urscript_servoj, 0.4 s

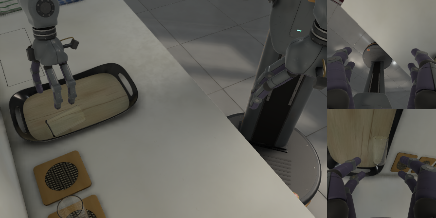R joints 39 117 -65 86 -56 59 87, 439 -719 149, 27 4 -96, 49 85 17, 100, tips 22 -62 176, 22 57 176, -22 57 176, -22 -57 176. L joints 109 25 -88 100 -71 97 -14, 448 -66 313, 0 0 -100, 0 -100 0, 151, tips 22 88 176, 22 -88 176, -22 -88 176, -22 88 176. Torso joints 559. Camera 992 -209 828, -64 -19 -74, -29 96 0
servoj([0.6879, 2.0417, -1.1339, 1.5086, -0.9691, 1.0252, 1.5118]) # right
rq_move(86) # right
set_thumb([0.022, -0.062, 0.176]) # right
set_index([0.022, 0.057, 0.176]) # right
set_middle([-0.022, 0.057, 0.176]) # right
set_ring([-0.022, -0.057, 0.176]) # right
servoj([1.8960, 0.4296, -1.5302, 1.7371, -1.2474, 1.6912, -0.2368]) # left
rq_move(0) # left
set_thumb([0.022, 0.088, 0.176]) # left
set_index([0.022, -0.088, 0.176]) # left
set_middle([-0.022, -0.088, 0.176]) # left
set_ring([-0.022, 0.088, 0.176]) # left
set_torso([0.559])

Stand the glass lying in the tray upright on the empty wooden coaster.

servoj([0.7039, 2.0415, -1.2200, 1.5296, -0.9276, 0.9070, 1.5604]) # right
rq_move(82) # right
set_thumb([0.022, -0.061, 0.177]) # right
set_index([0.022, 0.061, 0.176]) # right
set_middle([-0.022, 0.061, 0.176]) # right
set_ring([-0.022, -0.061, 0.176]) # right
